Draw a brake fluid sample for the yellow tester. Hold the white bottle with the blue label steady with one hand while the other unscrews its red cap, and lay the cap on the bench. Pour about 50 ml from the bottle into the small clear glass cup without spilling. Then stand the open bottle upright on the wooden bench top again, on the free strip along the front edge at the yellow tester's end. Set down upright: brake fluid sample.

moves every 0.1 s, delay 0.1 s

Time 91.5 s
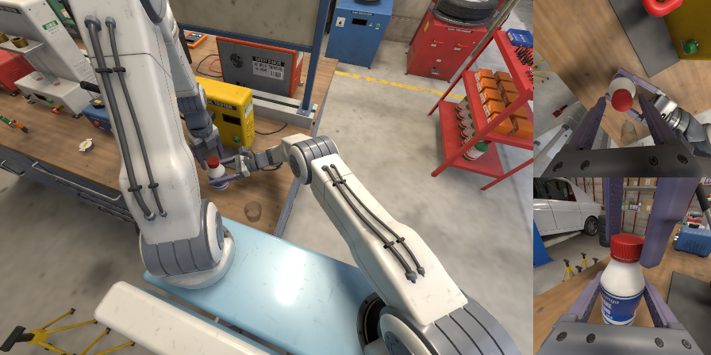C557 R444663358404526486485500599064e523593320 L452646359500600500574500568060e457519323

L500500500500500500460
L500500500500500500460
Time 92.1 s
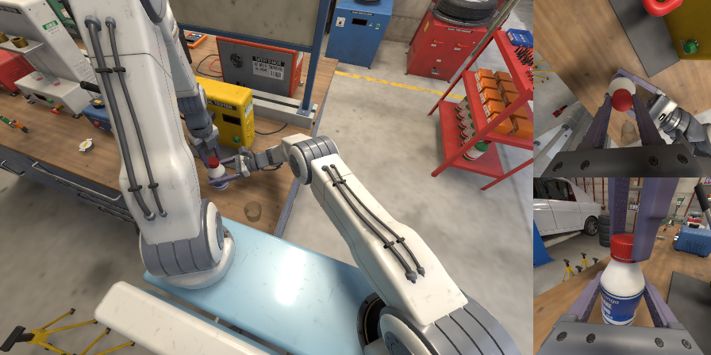C557 R444663358404526486485500599064e523593320 L452646359500600500573500568036e457519323

L500500500500471500500
L500500500500452500500
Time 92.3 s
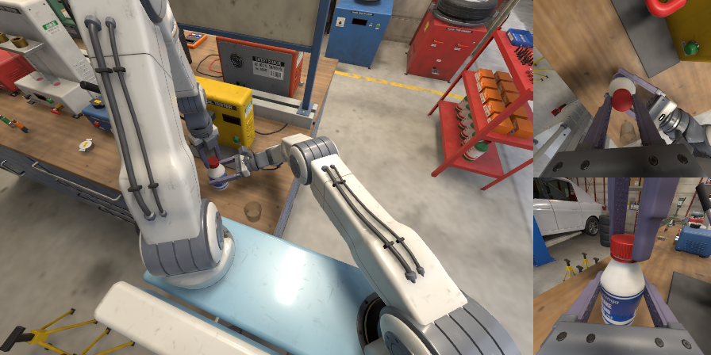C557 R445663358405526484484500599064e523594320 L452646359501600500566500575036e457519323

L500499500500438500500
L500499500500430500500
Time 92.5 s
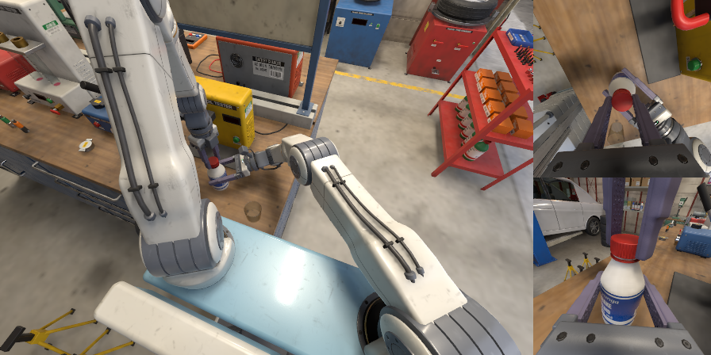C557 R444663358405526484484500599064e523594320 L452646359501600500539500592036e457519323

L500499500500428500500
L500499500499428500500
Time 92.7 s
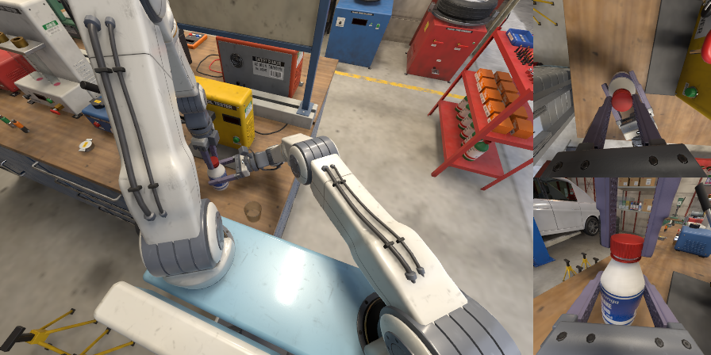C557 R444663358405526486485500599064e523593320 L452646359500600500499500600036e457519323

L500499500499428500500
L500499500499428500500
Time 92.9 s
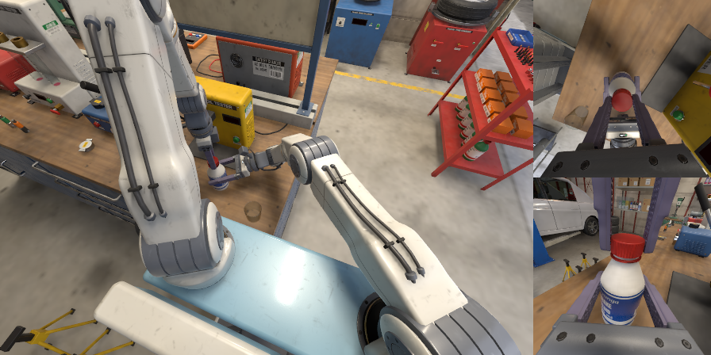C557 R444663358405526486485500599064e523593320 L452646359500600500460500591036e457519323

L500499500500428500500
L500499500500428500500
